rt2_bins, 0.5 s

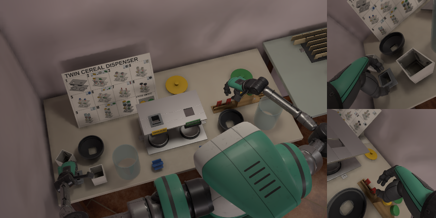R 542 -238 914, 3 6 -100, 93 38 5, 15, tips 15 32 124, 24 61 125, 7 62 125, -10 40 66, -21 39 59. L 391 550 824, 0 1 -100, -100 3 0, 51, tips 15 -14 124, 24 -79 125, 6 -80 125, -10 -40 66, -22 -39 59. Base. Camera -319 304 2464, 49 -12 -86, -27 -96 -2

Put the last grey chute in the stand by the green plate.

0 128 128 128 128 128 128 216 128 128 128 128 128 128 128 128 128 128 128 128 128 128 128 128 129 118 128 128 128 119 128 128 128 128 128 128 128 128 128 128 128 128 128 128 128 128 128 128
